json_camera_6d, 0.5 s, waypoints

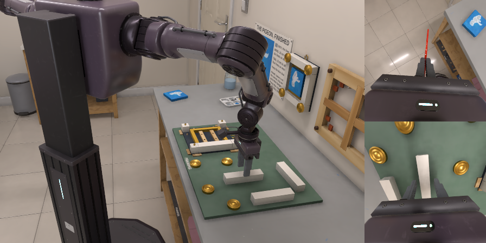R 212 161 1105, -1 88 47, -20 -46 86, 46. L -371 -266 1603, 15 62 77, 92 19 -34, 3. Base. Camera 725, 1 -88 -47
{"right": {"position": [0.212, 0.161, 1.105], "rotation": [-0.980, 0.086, -0.181, -0.200, -0.464, 0.863], "gripper": 0.046}, "left": {"position": [-0.371, -0.266, 1.603], "rotation": [0.356, -0.764, 0.538, 0.922, 0.193, -0.337], "gripper": 0.003}, "base": [0.000, 0.000, 0.000]}

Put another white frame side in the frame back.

{"right": {"position": [0.212, 0.164, 1.104], "rotation": [-0.980, 0.082, -0.183, -0.200, -0.462, 0.864], "gripper": 0.046}, "left": {"position": [-0.371, -0.266, 1.604], "rotation": [0.356, -0.763, 0.539, 0.922, 0.192, -0.337], "gripper": 0.000}, "base": [0.000, 0.000, 0.001]}
